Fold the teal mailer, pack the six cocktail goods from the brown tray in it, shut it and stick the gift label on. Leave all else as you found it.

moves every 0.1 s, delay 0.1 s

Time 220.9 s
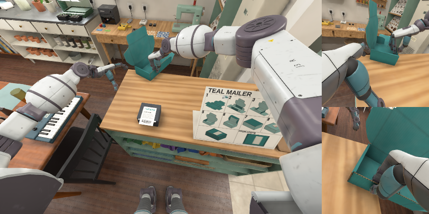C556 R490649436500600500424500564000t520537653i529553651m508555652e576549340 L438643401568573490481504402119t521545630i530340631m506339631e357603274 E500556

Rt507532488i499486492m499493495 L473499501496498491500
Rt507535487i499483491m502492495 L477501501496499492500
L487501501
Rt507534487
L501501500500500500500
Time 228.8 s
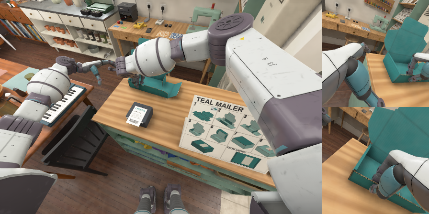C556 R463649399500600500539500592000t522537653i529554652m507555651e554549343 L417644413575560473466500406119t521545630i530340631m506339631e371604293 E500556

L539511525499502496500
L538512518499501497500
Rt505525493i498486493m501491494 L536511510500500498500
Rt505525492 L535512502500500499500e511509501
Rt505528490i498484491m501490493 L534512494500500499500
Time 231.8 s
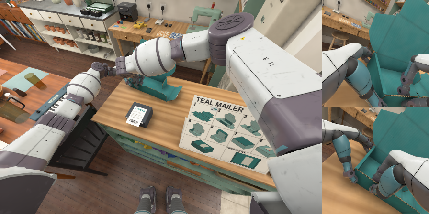C556 R463649399500600500539500592000t522537654i529554652m507553650e554549342 L457654419580553470465501407119t519524645i530358646m506366650e390614300 E500556

Lt499500500i500499499m500498499
Lt503502499i500499499m500498498
Lt506503499
Rt504533488i499480489 Lt507503499i499501500m500499499
Lt501504498i499498498m500496498
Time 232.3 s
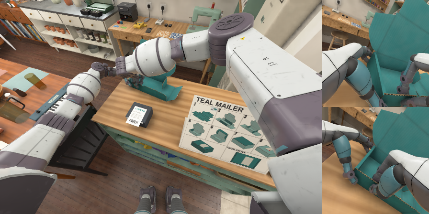C556 R463648399500600500539500592000t523537654i529554652m507553650e554549342 L457655418579553470464501407119t520525645i531353643m506364647e390614300 E500556

Lt497509494i499495494m500489493
Lt498511487i499491490m500481487
Rt502529490i499482490m500493495 Lt496509487i499488486m500478484
Rt502523493i499485492m500494496 Lt499507489i500490490m500486490
Rt502527491i499483491 Lt502507490i500496496m500495496
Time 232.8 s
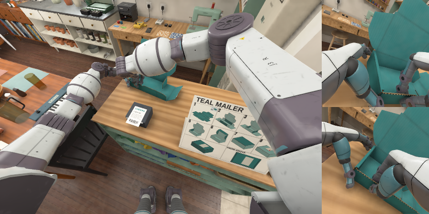C556 R463648399500600500540500592000t523537653i529555652m507553650e554549342 L457655418579553470464500407119t518537635i530344633m506345635e390615300 E500556

Rt502530489i499480489m500492495 L499500500t505509490i500500501
Rt502533488i499479488 L495497502t506509490i500501502
L489492504t506508493
Rt502532488 L480486507t505506497
Rt501521494i499486493m500495497 L472480508t504504498
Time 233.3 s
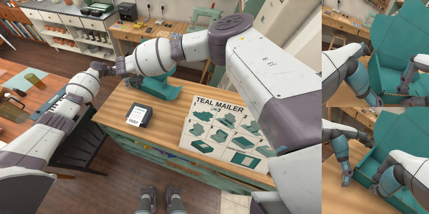C556 R463648399500600501540500592000t523537653i529555652m507553650e554549342 L455653419579553470464500407119t518541632i530340630m506340631e389613300 E500556

Rt500505499i500497499m500499499 L467470504
Rt500499500i500501500m500501500 L468465500500501502500t500496503i500503503m500502503
R499500497 L477469497502503506500t500493506i500506506m500506506
R497498494i500501500m500501500 L486475497504504511500t500490510i500509509m500509509
R497491493t500501499i500504501m500502500 L490478497506504513500t500489510i500511510m500511510e481480500
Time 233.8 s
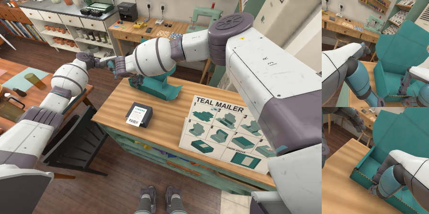C556 R463648399500600501539500592000t522534654i529554652m507554650e554549342 L440639421577556469463500407119t521541633i529342633m506342634e382606302 E500556

R498478494t500499499i500509502m500504500 L491478498506505513500t500489508i500511509m500511509e482479500
R500463494t500497499i500518501m500513502 L493479497506505513500t500491506i500512509m500511509
R505459494499498500500t499507499i501507502m499507504e515474500 L498484495505504513500t500494503i500511508m500511508
R514470494499492501500t500521496i500496497m499501502e527476499 L506486495505502512500i500512507m500511507
R519484492500487502500t499504500i501502501m499503502e536483497 L512489495505501512500t500498501i500512506m500512506
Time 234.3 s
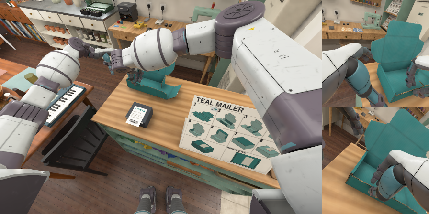C556 R463635395500600501538499592012t522532653i529564653m507564652e558541342 L436629419558576471455500411119t521526645i529359647m506359648e373596301 E500556

R523494490499485502500t500501501i500502501m500502501e541491496 L518497493505501512500t500497502i500511505m500512504
R523491491500485503500t500499502m500502502e542489494 L520494494506500511500t500494503i500511503m500511502
R522491491500485503500t500504501m500499501 L520494494506500511500t500492505i500509502m500510501
R521493490500484502500t500506500 L521497493506500512500t500490505i501508500m500510500
R521493490500484502500t500507500 L521497493506500512500t500490504i501508500m500511500
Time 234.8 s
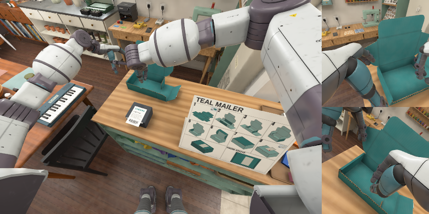C556 R473629390496600501513500599002t522542653i530564654m506565655e578533340 L443626416540589479455500411119t521519649i529377655m506376654e369592299 E500556

R521494490499484503500t500506500 L521498494505500511500t500489503i500509500m500511500
R520497490497483504500t500506500e539494487 L522502496504500509500t500489501i500510500m500511500
R519499490496482504500t501510497i500494498m500497498e537494486 L523506498503500507500t500491500i500511500m500511500
R518500489496481503500t502520493i499487495m500494497e534495486 L523509498503500506500t500491500i500511500m500511500
R518502489496481503500t503524490i499483493m500493496e532496486 L523509498503500506500t500491500i500511500m500511500
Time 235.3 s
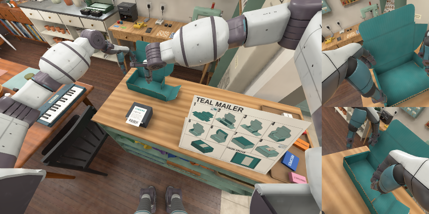C556 R483626384492600497482502598000t522550654i530565655m506563654e598530333 L454627414523597488455500411090t521503653i530392655m506393654e369591301 E500556

R517502489496480504500t504528487i499480491m501493496e529495486 L524510498503501506500t500489500i500511500m500511500
R517502489496480504500t504524489i500482492m501495497e525493486 L523509499503501507500t500489500i500511500m500511500
R518502489496481503500t505527487i500480490m501494496 L523508498503500507500t500489500i500511500m500505500
R518502489496481503500t505530486i498478489m500493496 L521507498503500506500t500489500i500505500m500505500
R517503489495481503500t504529486 L511506499t500489500i500504500m500504500
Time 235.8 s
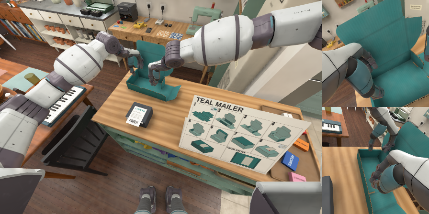C556 R492627378490599488448505586000t521554652i533563654m506561652e612527326 L466631413512599494454500411058t521488653i530409655m506410655e375593305 E500556

R516502490495481503500 Lt500489500i500502500
R514503490496480504500 Lt500498500i500501500m500501500
R512506489496481503500 Lt501491499i500508499m500504499
R510509490494482501500 Lt501480496i500515497m500507498
R507509491493482499500e500524502 Lt500498500i500499500m500499500
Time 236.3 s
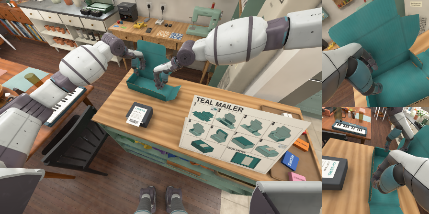C556 R500629371491597478422507562000t519554651i529564654m505560652e620529321 L468633413509599495454500411042t522476653i530414654m506414654e377594306 E500556

R503511491492482498500e494523506 L500500500t499501501m500497501
R500510491493485498500e492520507 Lt499507502
R499507494495491499500e494513504
hold
hold
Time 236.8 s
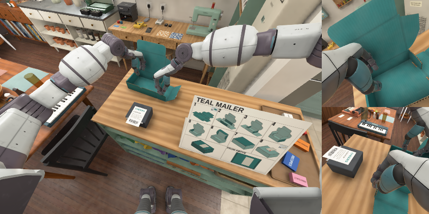C556 R503634365501594467408514537000t519554651i529564654m505560652e618539322 L468633412509599495454500411037t521471653i530413654m506414655e377594305 E500556

hold
hold
hold
L499500501
hold
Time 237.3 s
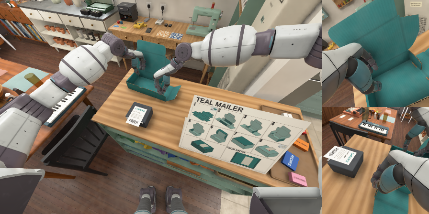C556 R503633366501594466408514537000t519554651i529564654m505560652e618539323 L468632413509599495454500411037t521471653i530413654m506414655e377594306 E500556

R500499500 L500499500
hold
hold
R496508492500498500500 L490515492499497498500
R493515485500495500500 L481530486499495497500
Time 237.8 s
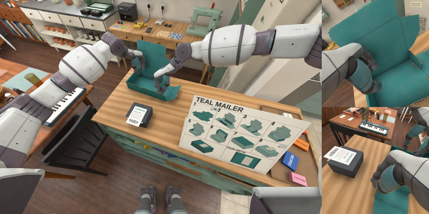C556 R503633366501594466408514537000t519554651i529564654m505560652e618539323 L468632413509599495454500411037t521471653i530413654m506414655e377594306 E500556

R492520486 L483543488499496498500
R494517493 L492543496
R498517500e495507503 L500539500
R501519503e495508503 L502532501
R501512503 L501518500500500500500
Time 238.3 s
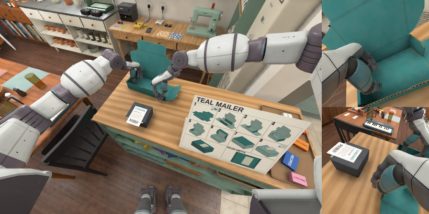C556 R500642361503594466407514533000t519554651i529564654m505560652e616544324 L463651409512599494459500409037t521471653i530413654m506414655e374601298 E500556

L499505500
hold
R500500499
hold
hold
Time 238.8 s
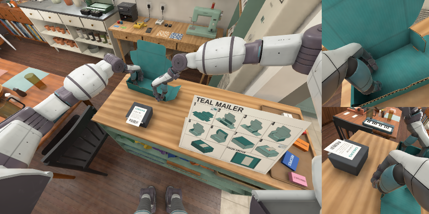C556 R500645362502594466407514533000t519554651i529564654m505560652e615545325 L463656409512599494459500409037t521471653i530413654m506414655e375603298 E500556

R501500501
R501501500 L501500500
hold
hold
hold
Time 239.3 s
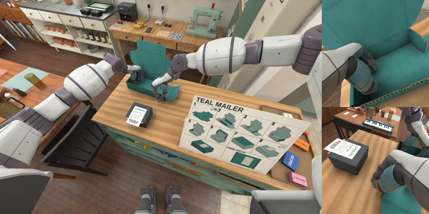C556 R500645362502594466407514533000t519554651i529564654m505560652e615546325 L463656409512599494459500409037t521471653i530413654m506414655e375603297 E500556

L500501500
L500503500
L500506500
L500507500
L500508500
L499510499
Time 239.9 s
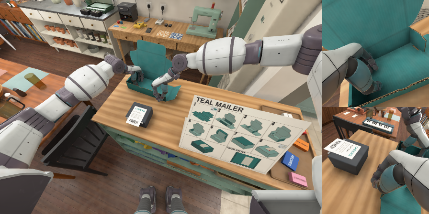C556 R500645362502594466407514533000t519554651i529564654m505560652e615546325 L463657409513599494459500409037t521471653i530413654m506414654e375604297 E500556

L499513499m500498501
R500500501 L499515499
L499518499m499497502
L499521499
L499522499m499497503
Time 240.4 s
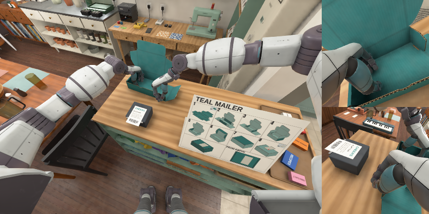C556 R500645363502594466407514533000t519554651i529564654m505560652e615546326 L463658410512599495459501409036t521471653i530413654m506415653e376604299 E500556

Lm499496503
hold
Lm499495504
Lt501499500
R500499506
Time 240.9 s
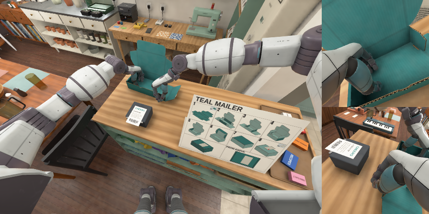C556 R500646362502594466407514533000t519554651i529564654m505560652e615546326 L463658411512599495459500409037t521471653i530413654m506415653e376604299 E500556

R506499515502502501500 L498523499m500494504
R513498526504505501500 L498524499m500493505
R515499533505508503500 Lt501497500i500501500m500497503
R513500535506508504500e511500493 Lt501493499i500504499m500499501
R507502531506506504500e506500497 Lt501489498i500507498m500501500
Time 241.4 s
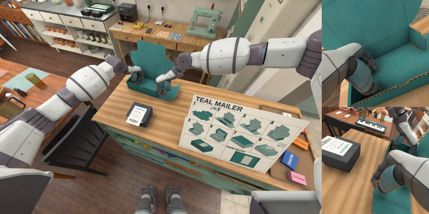C556 R505645372497596472409509541000t519554651i529564654m505560652e618547324 L463658411512599496459501409036t521471653i530414654m506415653e376604299 E500556

R500500528506504503500 Lt501489498i500506499
R496501523505503502500 Lt501488498i500504499m500502501
R496500523505502502500 Lt501486498i500503500m500504501
R492501521504501501500
R488502519503501500500 Lt501487498i500501500m499503501
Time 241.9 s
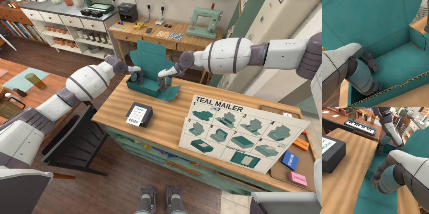C556 R505645384491598482412501547000t519554651i529564654m505560652e619548323 L463658410511599495459500409032t522470653i530421653m506414652e376604299 E500556

R484502518503501499500 Lt501490498i500499500
R483503518502500499500e482496510 Lt500493499i500497500
R481503513502500499500 Lt500495500i500496501m500501502
R479502509 Lt500497500i500496501
R478503505501500499500 L499524499t500497500i500497501m500500502
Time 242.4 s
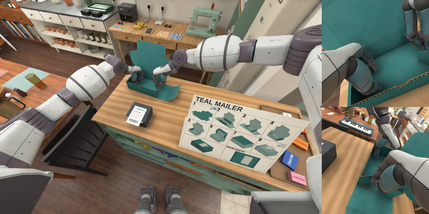C556 R497646390492599486412500547000t519554651i529564654m505560652e611548328 L463658411511599495459500409032t522469653i530419653m506415652e376604299 E500556

R478503505501500499500 L499525499t500498500i500498501
R480503502501499499500 Li500498500
R483503498501498499500 Lt500499500i500498500m500499502
R485503496501498500500e490494505
R486503497501498500500e491494505 Lt500497500i500501500
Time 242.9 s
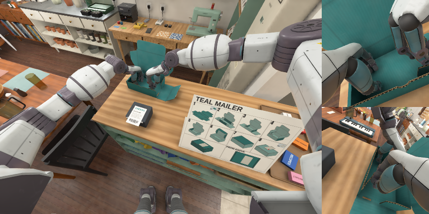C556 R487646390494599487411500546000t519554651i529564654m505560652e603548332 L463658411511599495459500409034t522470653i530415654m506416652e376604299 E500556

R491503499 L498525498t500493500i500503500m499500502
R498502502 Lt501489498i500506499m499501501
R510500510499501500500
R521500514498503501500 Lt500492499i500501500
R525501511498503501500 Lt500494500i500498501m500501502
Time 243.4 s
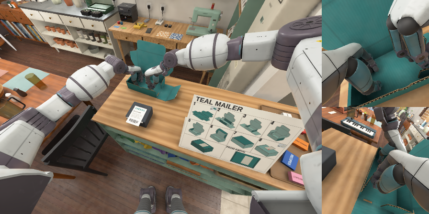C556 R487646390494599488411500545000t519554651i529564654m505560652e602546333 L463658410511599495458500409031t522469652i530420653m506415652e376604299 E500556

R524502505 L499525499t500496500i500497501m500500502
R521501502498500500500e517501491 Lt500497500i500497500
R520501501498500501500e517500491 Lt500498500
R518501496498500501500e517500491 Li500498500m500499502
R515502491497500501500 Lt500499500i500498500
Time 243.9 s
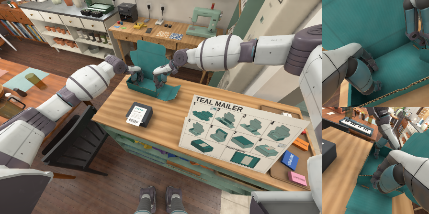C556 R500645390492599486412499547000t519554651i529564654m505560652e611548328 L463658411511599495459500409033t522470653i530417654m506415652e376604299 E500556

R514501489 Lt500497500i500499500
R513501489498500501500 Lt500496500i500501500
R511501490501499501500 Lt500493500i500503500m499500502
R508500490503498502500 Lt500491499i500504499m499501501
R507499490505498502500
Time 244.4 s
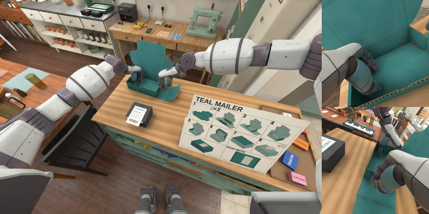C556 R506644382490598486412498547000t519554651i529564654m505560652e620548322 L463658410511599495459500409033t522469653i530417654m506415652e376604299 E500556

R509497490506498502500 Lt500494499i499500500m500500501
R513484493506498502500e521487484 Lt500496500i500498501m500500502
R518474497505500502500e524483481 Lt500497500i500497501
R513480501e517488486 Lt500498500m500499502
R505496501e506498495 L499526498t500498500i500498500
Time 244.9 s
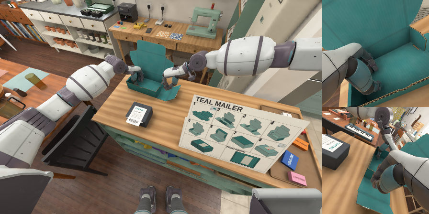C556 R513635378486599497411489544000t519554651i529564654m505560652e631543314 L463658411511599495459500409033t522470653i530417654m506416652e376604299 E500556

R499503503499499500500e500501500 L499527498t500499500
hold
Lt500497500
R499502504 L499527498t500494500i500503500m500500502
Lt500491499i500504499m500501501
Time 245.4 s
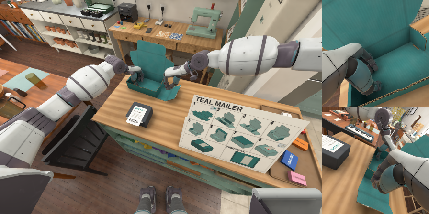C556 R514635377486599496411489544000t519554651i529564654m505560652e632542313 L463658411511599495459500409034t522470652i530415654m506415652e376604299 E500556

Li500504499
R498504506 Lt500492499
R498504507 Lt500494500i500499501m499501502
Lt500495500
Lt500496500i500498501m499500502
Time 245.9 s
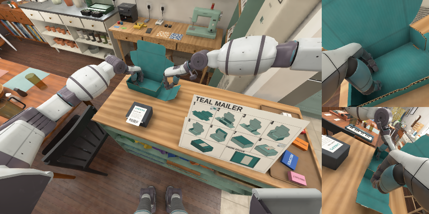C556 R513635378486599496411489544000t519554651i529564654m505560652e632543313 L463658411511599495459500409032t522469653i530419654m506415652e376604299 E500556

Lt500497500i500498500
Lt500498500i500498500m500499502
Lt500499500i500498500
Li500498500
Lt500499500m500498502
Lt500498500i501500500m500499502
Lt500494500i500503500
Lt500491499i500505499m500501501
Lt500490499
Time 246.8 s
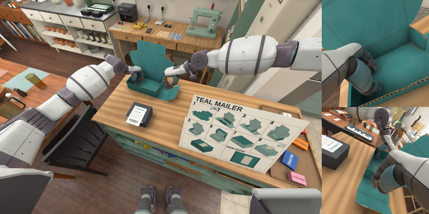C556 R513635378486599496411489544000t519554651i529564654m505560652e632543313 L463658411511599495459500409034t522470652i530416654m506416652e376604299 E500556

Lt500492499
Lt500494499i500499500m499500501
Lt500496500i500498501m499500502
Lt500497500i500497501
Lm500500502
Lt500497500
Lt500498500i500499500m500499502
Lt500499500i500498500
hold
Lt500496500i500501500
Lt500493500i500504500m500500502
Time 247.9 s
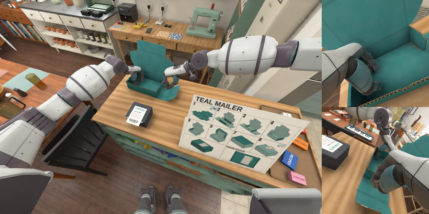C556 R513635378486599496411489544000t519554651i529564654m505560652e632542313 L463658411511599495459500409034t522470652i530415654m506416652e376604299 E500556

Lt501489499i500506499m500501502
Lt501490499i500504499
Lt500493499i500500499m500500501
Lt500495500i500497501
Lt500496500m499500502
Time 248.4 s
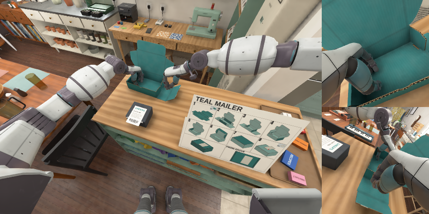C556 R513635378486599496411489544000t519554651i529564654m505560652e632542313 L463658411511599495459500409031t522469653i530420653m506415652e376604299 E500556

Lt500498500i500497501m499500502
Lt500499500i500498500
Li500498500m500499502
Lt500499500
hold
Lt500496500i500501500m500499502
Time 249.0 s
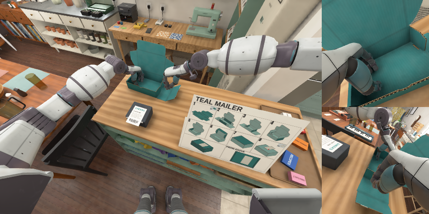C556 R513635378486599496411489544000t519554651i529564654m505560652e632542313 L463658411511599495459500409034t522470652i530415654m506416652e376604299 E500556

Lt500493500i500503500m500500502
Lt500492499i500504499
Li500502499
Lt500495500
Lt500497500i500497501m499499502
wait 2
Lt500498500i500499500
Lt500499500i500499500
Lm500498502
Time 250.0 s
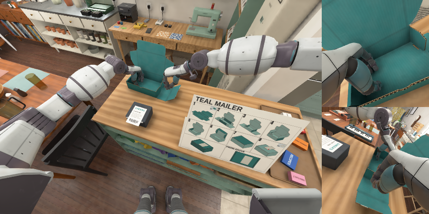C556 R513635378486599496411489544000t519554651i529564654m505560652e632542313 L463658411511599495459500409034t521470652i530416654m506416652e376604299 E500556

Lt500498500
Lt500495500i500502499m500499502
Lt500493500i500503499m500500502
Lt500492499
Lt500491499i500502500
Rt505523489i500483492m501496498
Rt504517493i500490496m501494495
Rt502492503i498515504m503487480
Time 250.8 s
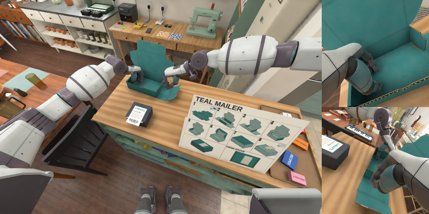C556 R513635378486599496411489544000t520555651i531563654m505561652e632542313 L463658411511599495459500409032t522469652i530419654m506415652e376604299 E500556

Rt499465506i494547504m504486458
Rt498445503i495557500m503492451
Rt497452500i494543496m501502463
Rt502468497i495520496
Rt502479496i496513496m500502495
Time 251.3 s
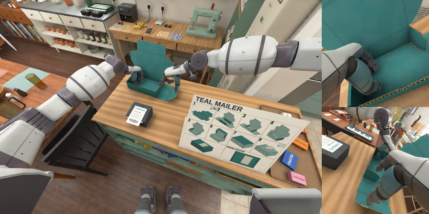C556 R513635378486599496411489544061t519503656i524618656m509551599e632542313 L463658411511599495459500409031t522469652i530419654m506415652e376604299 E500556

Rm500503496
hold
Rt500497499 Lt500494500i500499500
R502503503 Lt500497500i500497500m500499502
R517505501501499498500 Lt500498500
